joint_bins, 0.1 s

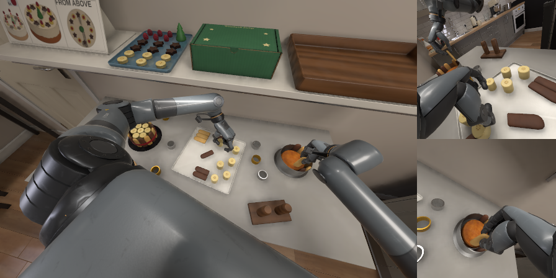R joints 21 56 -40 124 28 -74 56, 528 -180 143, -6 2 -100, 100 6 -6, 8, tips 17 34 124, 25 58 125, 6 59 125, -13 40 64. L joints 34 56 -48 100 106 -72 -59, 450 153 68, -25 -5 -97, 11 99 -8, 19, tips 17 -22 108, 26 -71 109, 6 -43 75, -13 -40 66. Torso joints 737. Base. Head 30 56. Camera 112 35 659, 48 28 -83, 50 -87 0

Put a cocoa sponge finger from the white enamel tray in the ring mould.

128 128 128 128 128 128 128 0 128 128 128 128 128 128 128 128 128 128 128 128 116 141 130 143 121 134 107 51 128 128 128 128 128 128 128 128 128 128 128 128 128 128 128 128 128 128
